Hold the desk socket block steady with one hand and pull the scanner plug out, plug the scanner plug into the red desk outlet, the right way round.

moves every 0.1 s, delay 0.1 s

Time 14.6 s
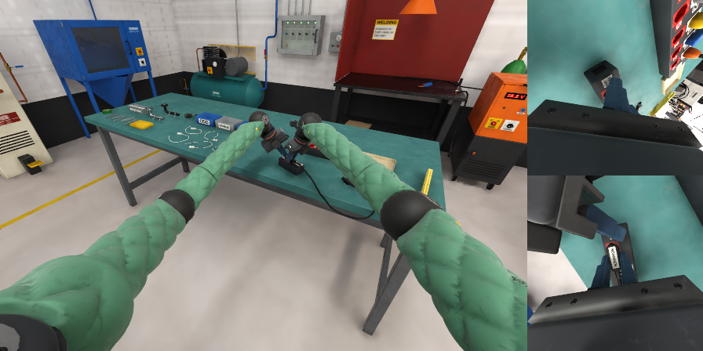C534 R527633481473590533577500563018e576587340 L524633490558581509580441513000e432615377

R501496498500500500518
hold
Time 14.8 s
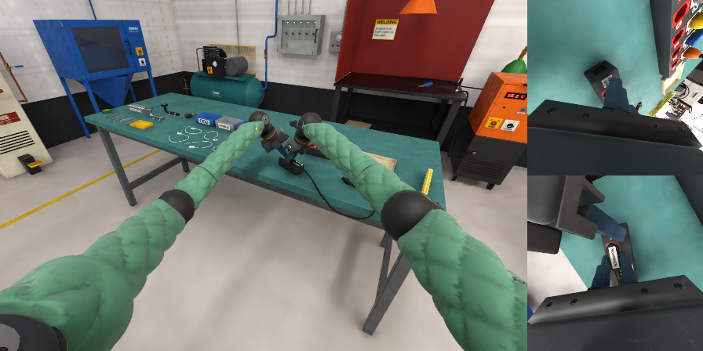C534 R527633481473590533577500563018e576587340 L524633490558581509580441513000e432615377

hold
hold
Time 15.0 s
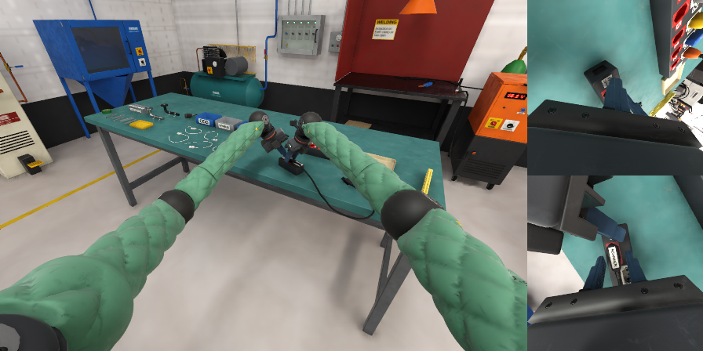C534 R527632481473590533577500563036e576587340 L524633490558581510580441513000e432615377

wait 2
R501492497 L500507498
R501484496 L500503498
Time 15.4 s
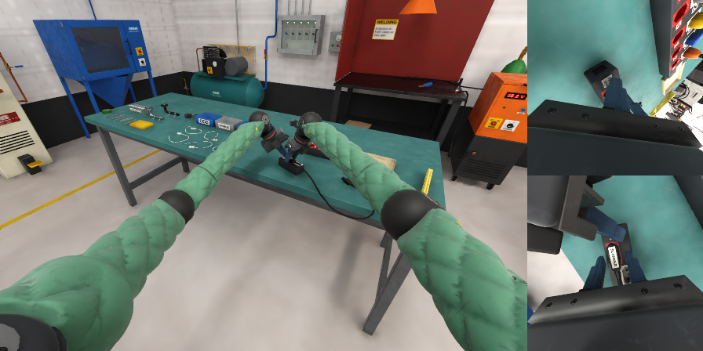C534 R527632481473591533577500563036e577586340 L524633490558581510580441513000e432615377

R503475495 L500498498
R503469494 L500491498
